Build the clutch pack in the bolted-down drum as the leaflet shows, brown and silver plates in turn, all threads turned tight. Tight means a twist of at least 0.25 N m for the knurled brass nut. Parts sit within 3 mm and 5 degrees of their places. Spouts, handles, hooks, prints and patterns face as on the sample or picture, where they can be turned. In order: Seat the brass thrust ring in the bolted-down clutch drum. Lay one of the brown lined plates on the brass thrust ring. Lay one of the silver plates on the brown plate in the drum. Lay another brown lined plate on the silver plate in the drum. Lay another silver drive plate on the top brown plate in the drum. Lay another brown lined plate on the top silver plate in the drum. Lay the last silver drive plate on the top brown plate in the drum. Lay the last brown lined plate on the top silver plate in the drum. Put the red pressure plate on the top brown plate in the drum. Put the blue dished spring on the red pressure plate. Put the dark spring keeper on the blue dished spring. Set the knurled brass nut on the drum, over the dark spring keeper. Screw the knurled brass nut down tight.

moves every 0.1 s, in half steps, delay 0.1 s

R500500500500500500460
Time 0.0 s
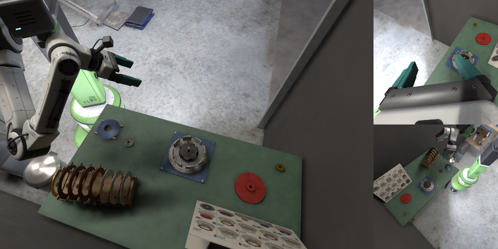C559 R453634384570566528540497408094e371650323

R502506486499506502460
R502516464500514504460
R503528436501524509500
R505540411501534513460
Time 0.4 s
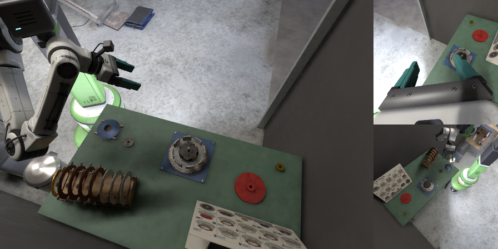C559 R454636379570567523534498406082e369651322

R507546395501540518460
R505548389501542518460
R505550389499544517460e473508497
R504550391499544517466
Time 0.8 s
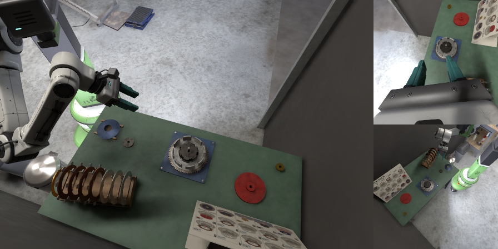C559 R455646357565576505506501400046e362652321

R502542406498536514500
R500532426500528511500
R501520455500518506500
R502508479498510504500
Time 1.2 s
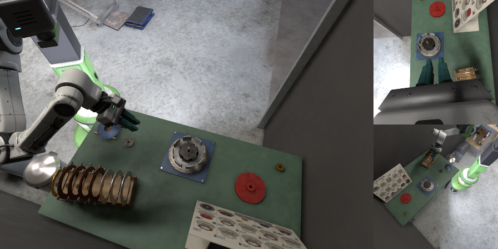C559 R456655339557581490481501402016e358653320

R500502494
hold
hold
R500498500
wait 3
B500503500
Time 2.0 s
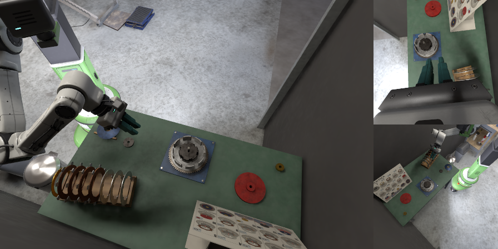C559 R456655337556582488479500402016e358652320

B499507500
B498511500
B498516500
B498520500
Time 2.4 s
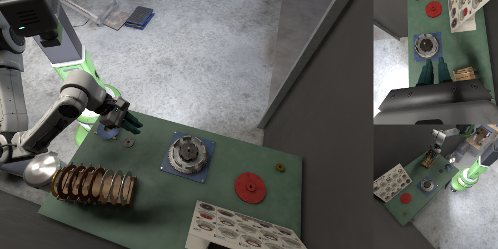C559 R458655338556582488479500402016e360652321

B497524500
B496529500
B496533500
B496536500
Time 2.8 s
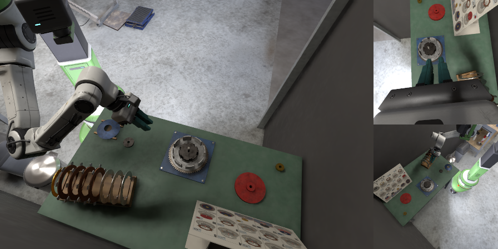C559 R468655342556582488479500402016e370652325

B495539500
B495543500
B495546501
B494548500
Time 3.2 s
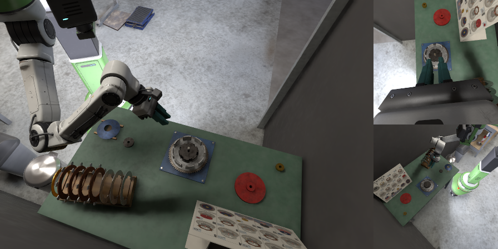C559 R484655348556582488479500402016e386652331

B494551500
B494553500
B493554500
B493555500
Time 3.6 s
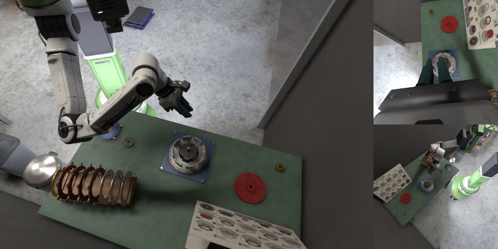C559 R505655356556582488479500402016e407652338

B493557501
B493557501
B493557500
B493557500
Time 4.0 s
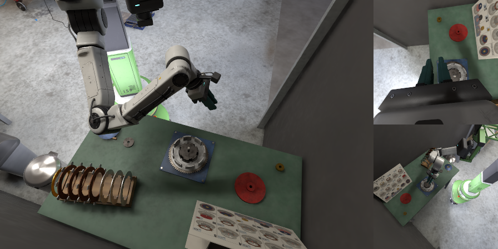C559 R529655365556582488479500402016e431652347

B493557500
B494556500
B494554500
B494552500
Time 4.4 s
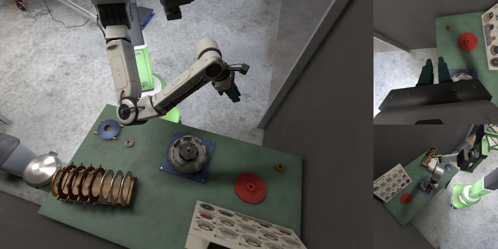C559 R552655374556582488479500402016e454652356

B493551500
B494549500
B494546501
B495542501
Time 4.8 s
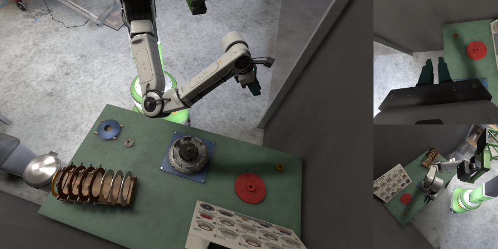C559 R573655382556582488479500402016e475652364

B495539500
B496536500
B496533500
B496529500
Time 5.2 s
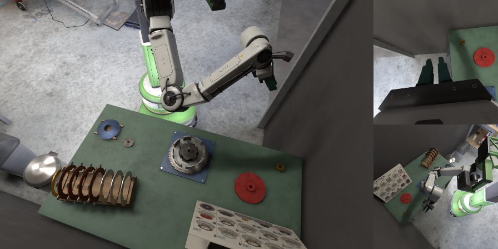C559 R590655388556582488479500402016e492652370

B497525500
B498520500
B498516500
B499511500
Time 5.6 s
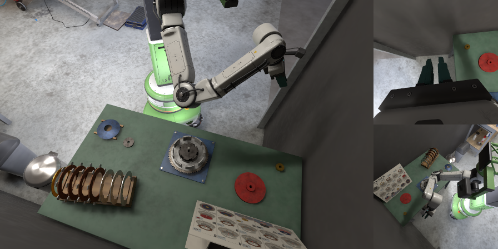C559 R600655392556582488479500402016e502652374

B499507500
hold
hold
hold
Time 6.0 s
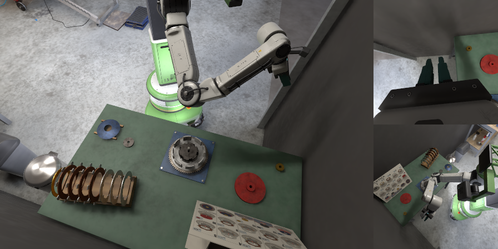C559 R604655393556582488479500402016e506652376

hold
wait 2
R500500500
R500508500e500510500
R500524500e500524500
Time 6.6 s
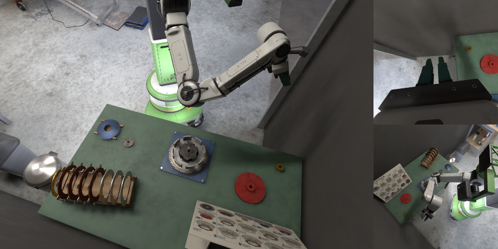C559 R603655393556582488479500402016e506652376

R500540500e500540500
R500550500e497548501
R500552500e497550503
R499546502e497544501
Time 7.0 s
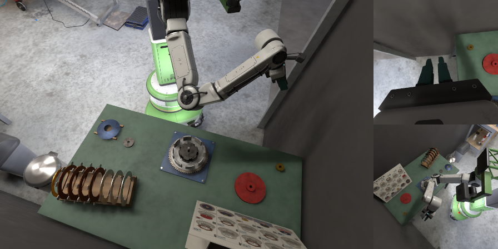C559 R604663393556582488479500402016e505660376

R499542502e500542500
R500542500e500542500
R500540500e500542500
R500538500e500540500
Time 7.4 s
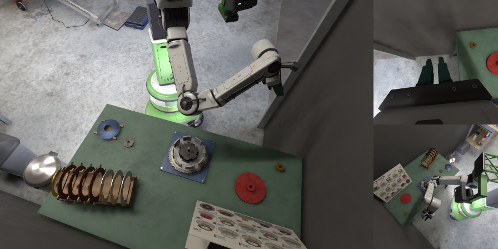C559 R604673393556582488479500402016e505669376

R499534502e503538499
R500524500e506530496
R500510500
hold
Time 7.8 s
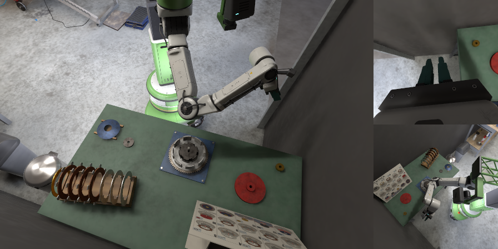C559 R603680393556582488479500402016e505677376

hold
hold
hold
E496507
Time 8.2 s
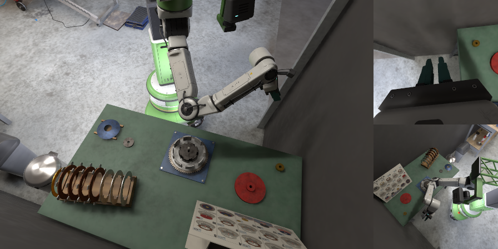C559 R604680393556582488479500402016e506677376

E476497
E445482
E413464
E392451
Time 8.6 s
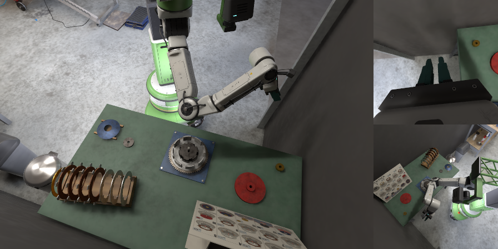C559 R604680393556582488479500402016e506677376

E390449
E407456
E440472
hold
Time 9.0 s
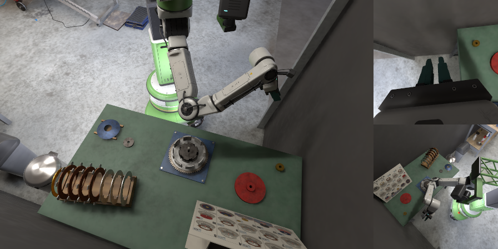C559 R604680393556582488479500402016e506677376

hold
hold
hold
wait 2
R471500493500506500500
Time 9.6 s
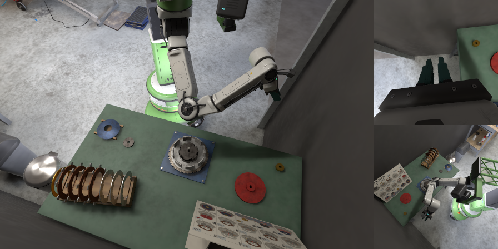C559 R604680393556582488479500402016e506677376

R438502485500510500500
R407504476500516500500
R391504470500520502500e398508495
R381506468502520501500e386498500
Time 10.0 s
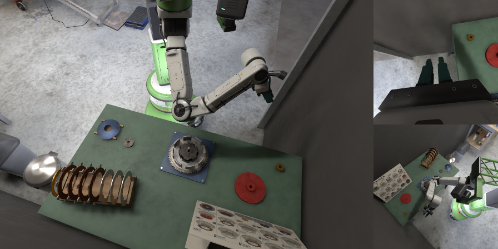C559 R592681390555582484472500404016e496680376

R378506467502520501500e372486501
R379506469500522502500e373490513
R378504467500522502500e367480521
R379506469502522501500e369488537
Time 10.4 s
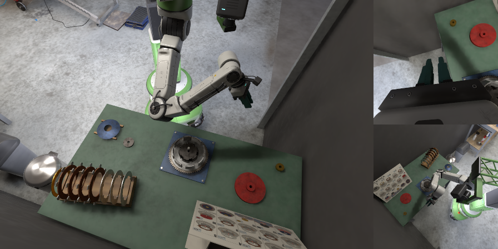C559 R567682383552582476458500409016e471679377

R379506469502522501500e377504553
R379506469500520502500e390518571
R378506467500520502500
R379506469500522502500
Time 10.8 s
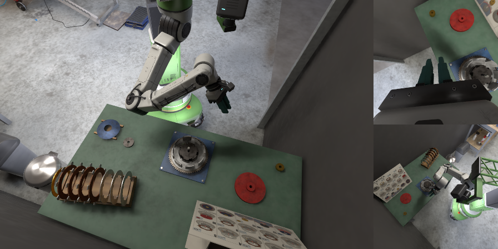C559 R542683377548582469444501417016e445679388

R381506468500522502500
R379504469502520501500
R379504469502522501500
R379506469500522502500e451518599
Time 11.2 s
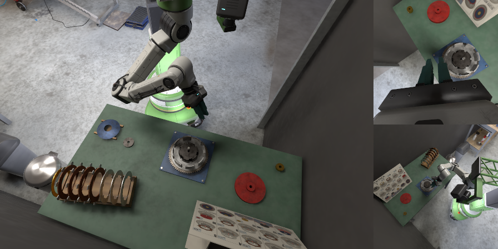C559 R519684371542583463434501425016e426683408

R379506469500522502500
R379506469500522500500
R379506469500522500500
R379504469500520502500
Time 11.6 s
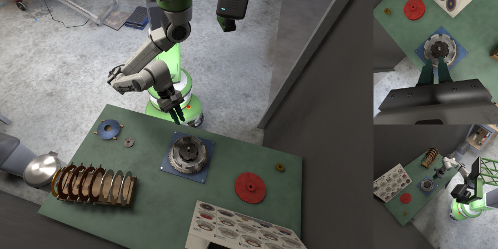C559 R490686363535583457421501438016e417686428

R379504469500520502500
R379504469500522502500
R379506469500522502500e491496539
R379506469500522502500e491494529
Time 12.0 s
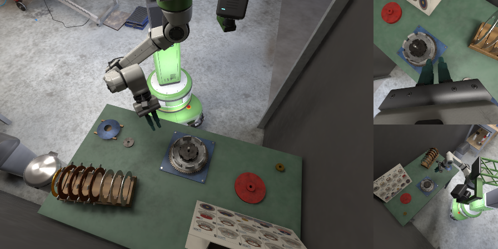C559 R465687357528583452413501451016e413686442

R379506469500522500500e489490523
R377504469500522500500e488486517
R379504469500522502500
R379504471500522502500
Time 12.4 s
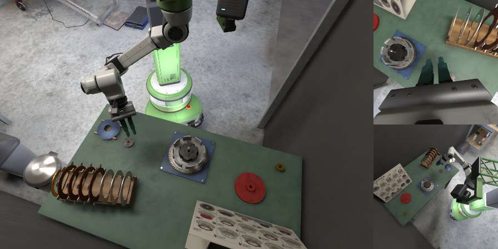C559 R439688350520584449406501465016e410684447

R379506471500522502500
R377506471500522502500
R379504469500522502500
R379504469500522500500
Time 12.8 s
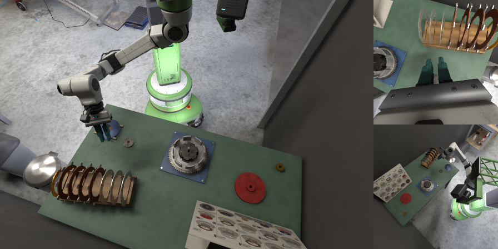C559 R413689344511584448402501480016e407679447

R379504471500522500500
R379506471500522502500
R379504469500522502500
R382508466500522502500
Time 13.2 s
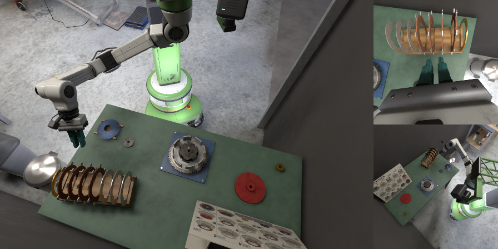C559 R390690338505585447400501493016e404672443

R390512466500520502500
R424522468499514502500
R460530473
R487524481
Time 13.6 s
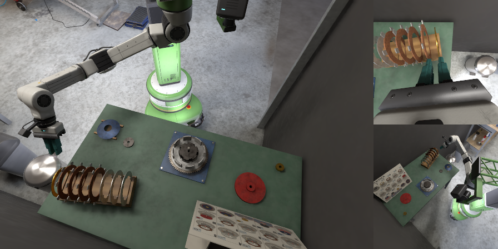C559 R365693331496585447400501509016e403664434

R497510488500502502500
R501502496
hold
hold
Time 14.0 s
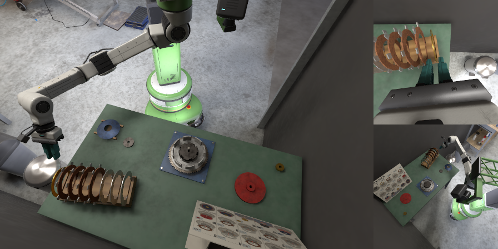C559 R363697328495585447401500510016e404664431

hold
R501518487
R501538473
R503552462
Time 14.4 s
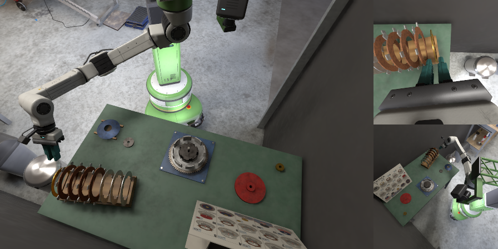C559 R363699327495585447401500510016e404664430

R502552460
R501550465
R499542471
R498524484498500500500
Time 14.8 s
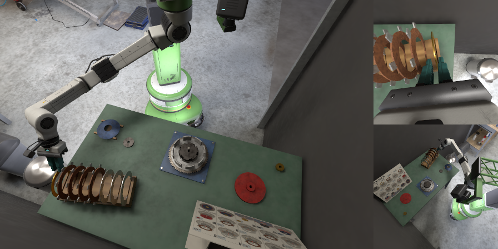C559 R364710319495585448400500510016e408666422

hold
R500500502
hold
R500500500500500500484
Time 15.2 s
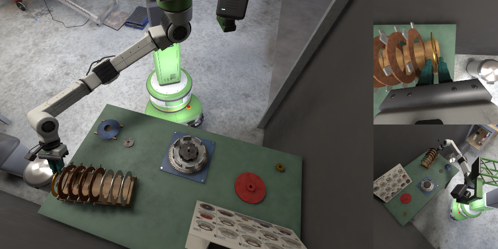C559 R364712318495585447401500510016e409666420

hold
hold
hold
hold
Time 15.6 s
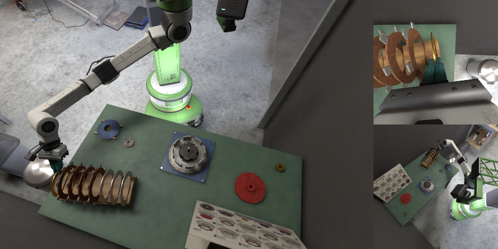C559 R364712317495585447400500510003e409666420

hold
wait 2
R502472518
R505444536e483500539
R505414552e478496551
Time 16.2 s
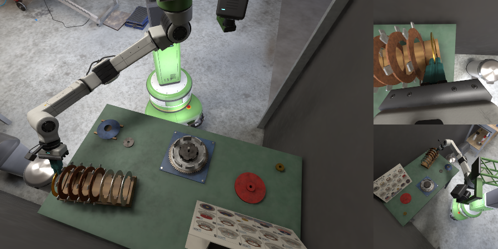C559 R364711319495585447400500510003e408666421

R507400560
R507390568
R513388569501500496500
R534398568502500485500
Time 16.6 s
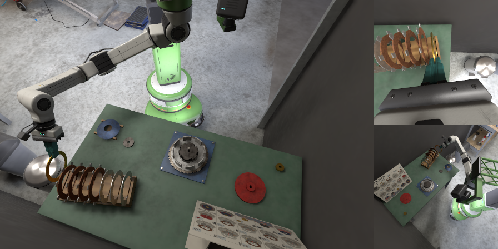C559 R365691331494585447401499510003e403664433

R556412566504500474500
R586444555507500461500
R610474543508502451500
R627500528509502444500
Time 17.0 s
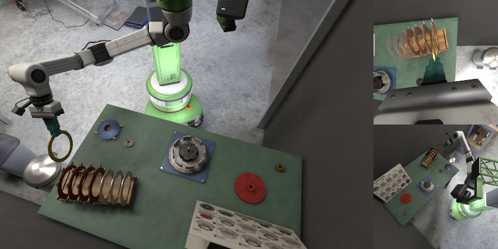C559 R376674344508586449402516511003e400660442

R631514523509502444500
R634524518509502446500
R634526516509502452500e531568509
R635528512506502457500e534568512
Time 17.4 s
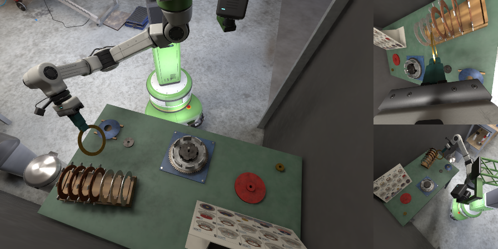C559 R403676349539580454415550515003e404672443

R632530510505500464500
R632532508504500468500
R630532507505500472500
R629534503504500476500
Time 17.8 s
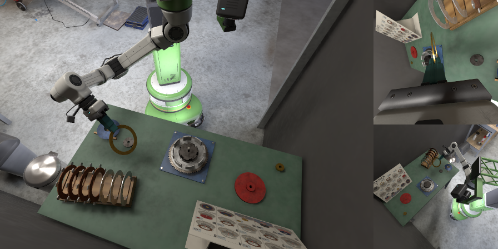C559 R430682352558569457431570518003e413686445

R626534501503500481500
R626534501502502483500
R624534502502500483500
R624534502502500483500
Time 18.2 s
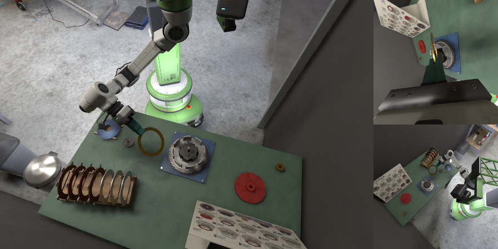C559 R457690352567561458442579521003e425700445

R624534500502500483500
R622536502502500483500
R614538502502500485500
R579544501501500489500
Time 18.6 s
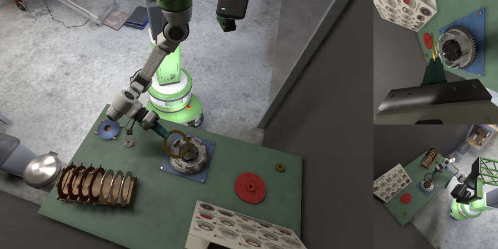C559 R483698352574553459452585522003e441712445

R541544500
R515532500501500498500
R504514501
R498504500
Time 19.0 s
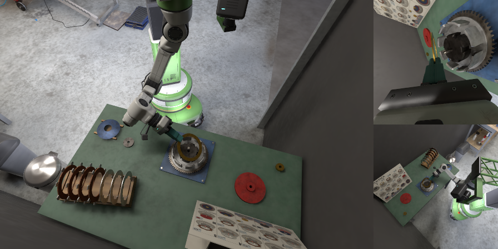C559 R495706352577550459456587523003e453719447

hold
hold
R499518502
R499536504498500499500
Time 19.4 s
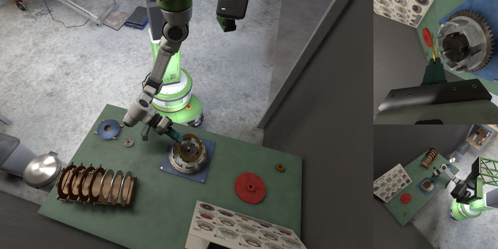C559 R494707352576550459456587524003e453719447

R501546504
R500544502
R500536500
R500524500
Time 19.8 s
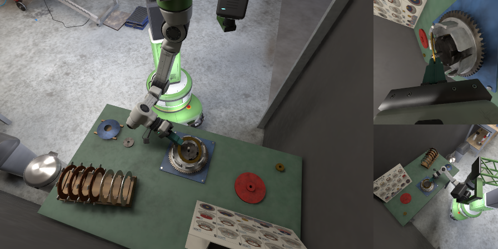C559 R494716353577549459457587523003e462722450

R500512500
hold
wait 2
R500498500500500500513
hold
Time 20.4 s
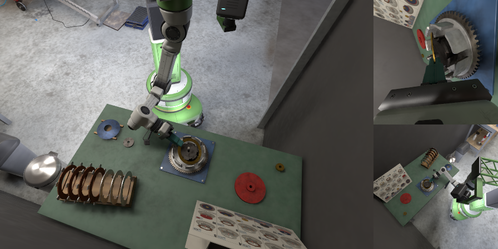C559 R494719353577549459456587523003e465723451

hold
hold
hold
hold
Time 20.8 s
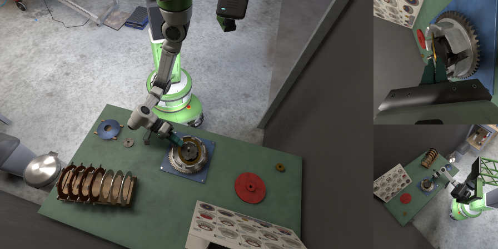C559 R494719353577550459456587523012e465723451

R493502504
R482506511
R480510511
R487510507
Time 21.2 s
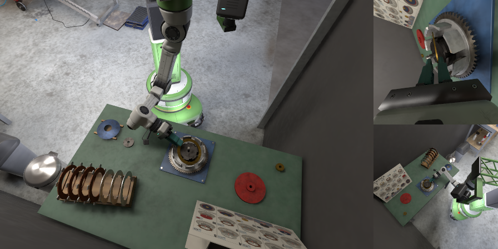C559 R493719354577549459456587523016e465723452

R495510503
R502510500
R507510496
R507510496
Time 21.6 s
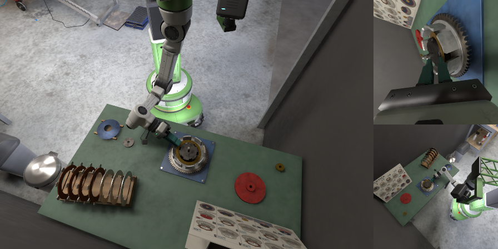C559 R491722355577549459456587523016e467724452

R505506497
hold
R504506499
hold
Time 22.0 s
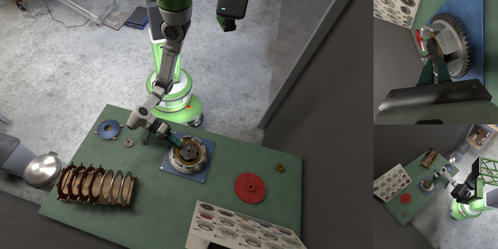C559 R492722354577549459456587523015e468724452

hold
hold
R505506497
R507510496
R509514496
